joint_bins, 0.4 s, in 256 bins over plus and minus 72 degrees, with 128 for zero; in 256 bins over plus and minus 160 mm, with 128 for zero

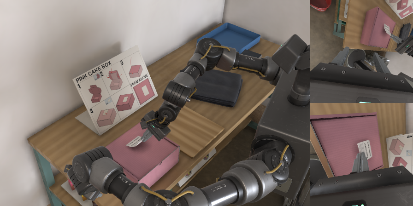R joints 103 -16 -103 81 -73 -13 -72, 553 129 172, 47 10 -88, 87 -21 44, 0. L joints 124 65 -122 88 -67 41 -70, 519 438 254, 12 -55 -83, -20 -83 52, 73. Torso joints 715. Base. Camera 46 980 1188, 37 -67 -64, -88 -48 1

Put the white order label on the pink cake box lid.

123 127 125 129 130 124 130 1 128 128 128 128 128 128 128 168 128 128 128 128
